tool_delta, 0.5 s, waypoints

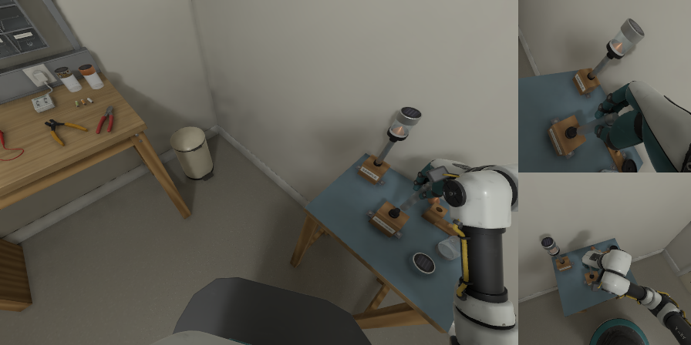R 410 461 294, 1 100 5, 24 -5 97, 8, tips 15 35 124, 24 57 125, 4 60 125, -10 43 56, -22 42 51. Base. Camera 1411, -1 79 61, 100 2 0

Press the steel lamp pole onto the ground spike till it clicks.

R505499501500500500492t502531486i496483492m501482491r500500500l500500500 B500500500
